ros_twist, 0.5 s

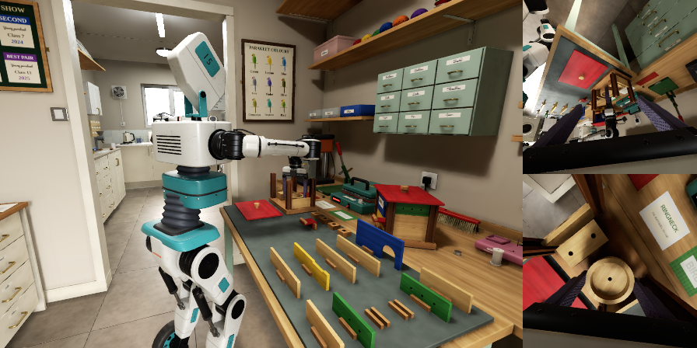R 535 -218 858, 0 0 -100, 23 -97 0, 102. L 479 137 1095, 17 -71 -68, 97 23 0, 128. Base. Camera -559 -839 1240, 77 60 -20, 62 -79 0

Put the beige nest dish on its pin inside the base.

right_twist: {linear: {x: -0.001, y: 0.000, z: -0.020}, angular: {x: 0.02, y: 0.00, z: 0.00}}
right_gripper: {position: 0.093}
left_twist: {linear: {x: 0.000, y: 0.000, z: 0.000}, angular: {x: 0.00, y: 0.00, z: 0.00}}
left_gripper: {position: 0.128}
cmd_vel: {linear: {x: 0.000, y: 0.000}, angular: {z: 0.000}}
